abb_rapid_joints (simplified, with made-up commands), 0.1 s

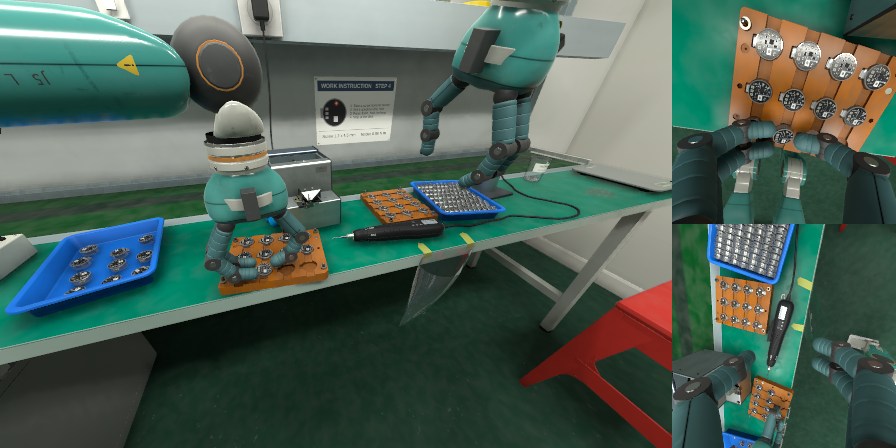R joints 56 78 -21 139 -108 98 57, 416 -268 157, 27 -3 -96, -95 -18 -26, 63, tips 0 -41 146, 12 39 147, -12 39 146. L joints 89 32 -69 98 -112 91 -1, 437 -7 17, -3 0 -100, 10 -100 0, 17, tips 0 18 129, 12 -16 130, -12 -17 131. Torso joints 375. Base. Head -18 31. Camera 179 -28 239, 81 -27 -52, -31 -95 0
T_ROB_R: MoveAbsJ [56.4,77.5,-21.4,138.8,-108.3,98.1,56.8], v10, fine, tool0;
T_ROB_R: g_MoveTo 62.7;
T_ROB_R: Set_thumb [0.0,-40.6,145.5];
T_ROB_R: Set_index [11.5,39.4,146.6];
T_ROB_R: Set_middle [-11.5,39.1,146.5];
T_ROB_L: MoveAbsJ [89.0,31.5,-68.7,98.0,-111.8,90.8,-1.2], v10, fine, tool0;
T_ROB_L: g_MoveTo 17.2;
T_ROB_L: Set_thumb [0.0,18.0,129.3];
T_ROB_L: Set_index [11.5,-15.9,130.1];
T_ROB_L: Set_middle [-11.5,-16.5,131.1];
Set_torso [374.9];
Set_base [0.0,0.0,0.0];
Set_head [-18.3,31.5];

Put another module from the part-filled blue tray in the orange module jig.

T_ROB_R: g_MoveTo 63.1;
T_ROB_R: Set_thumb [0.0,-40.4,145.5];
T_ROB_R: Set_index [11.5,39.8,146.6];
T_ROB_R: Set_middle [-11.5,39.3,146.5];
T_ROB_L: MoveAbsJ [89.0,31.3,-68.7,98.1,-111.8,90.9,-1.0], v20, fine, tool0;
T_ROB_L: Set_thumb [0.0,18.1,129.2];
T_ROB_L: Set_index [11.5,-16.1,130.1];
T_ROB_L: Set_middle [-11.5,-16.1,131.0];
Set_head [-18.2,31.5];
